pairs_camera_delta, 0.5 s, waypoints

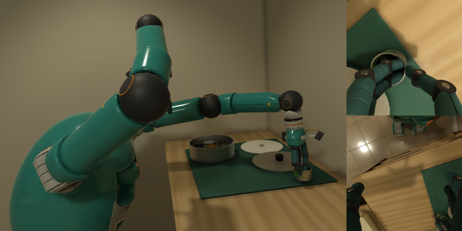R -38 -2 815, 10 97 21, 22 -23 95, 126, tips 0 -75 146, 12 74 147, -12 74 147. L 426 182 972, 19 97 14, -59 23 -77, 0, tips 0 8 144, 12 -8 146, -12 -8 145. Base. Camera 476, -10 -97 -21

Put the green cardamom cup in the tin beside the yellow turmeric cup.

R: position x=+0 y=+0 z=+0 | L: position x=-28 y=-74 z=+13 rotation rx=-0.5 ry=-3.2 rz=-0.7 thumb thumb_x=+0 thumb_y=-24 thumb_z=-14 index index_x=+0 index_y=+19 index_z=-10 middle middle_x=+0 middle_y=+19 middle_z=-10 | base forward=+0 left=+0 turn_left=+0.0
